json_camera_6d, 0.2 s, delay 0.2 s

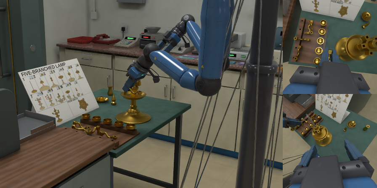R 96 -221 1987, -68 74 -2, -32 -27 91, 94. L -66 -27 1743, -50 70 51, 52 -23 82, 13. Base. Camera 673, 2 -96 -28
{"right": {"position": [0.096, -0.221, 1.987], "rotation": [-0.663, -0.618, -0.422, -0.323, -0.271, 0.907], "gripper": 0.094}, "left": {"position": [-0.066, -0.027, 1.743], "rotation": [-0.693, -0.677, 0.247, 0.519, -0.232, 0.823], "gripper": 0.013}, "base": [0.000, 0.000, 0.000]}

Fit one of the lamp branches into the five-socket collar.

{"right": {"position": [0.096, -0.221, 1.987], "rotation": [-0.663, -0.619, -0.421, -0.323, -0.271, 0.907], "gripper": 0.094}, "left": {"position": [-0.030, -0.091, 1.810], "rotation": [-0.753, -0.585, 0.301, 0.516, -0.241, 0.822], "gripper": 0.000}, "base": [0.000, 0.000, 0.000]}
